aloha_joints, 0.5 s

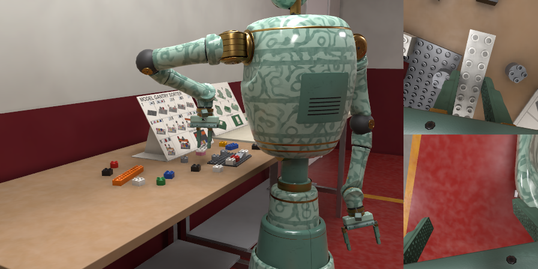R joints 7 22 -107 39 -152 28 -95, -33 -310 538, -26 -14 -96, 30 93 -21, 110. L joints 82 61 -120 131 88 -84 68, 259 272 932, -11 7 -99, 54 84 0, 31. Torso joints 441. Base. Camera -1332 807 1301, 93 -31 -19, -31 -95 -1
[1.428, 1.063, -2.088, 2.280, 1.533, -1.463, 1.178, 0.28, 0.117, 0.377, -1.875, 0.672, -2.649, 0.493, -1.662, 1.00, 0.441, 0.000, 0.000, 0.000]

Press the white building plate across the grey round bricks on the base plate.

[1.412, 0.744, -2.035, 2.159, 1.602, -1.507, 1.218, 0.17, 0.117, 0.377, -1.874, 0.673, -2.652, 0.494, -1.660, 1.00, 0.441, 0.000, 0.000, 0.000]
